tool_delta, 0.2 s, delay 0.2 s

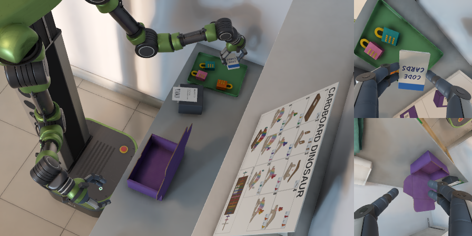R -210 1448 574, 66 71 25, -36 1 93, 59, tips 0 -39 145, 12 38 147, -12 38 146. L 318 1571 1296, -1 100 0, 97 1 24, 50, tips 0 33 145, 12 -34 146, -12 -34 146. Base. Camera 2471, 3 85 52, 100 -4 0

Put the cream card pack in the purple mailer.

R500500500500500500501t500500500i500500500m500501500 L424397490502501521485t500479494i500519496m500519496 B500500500
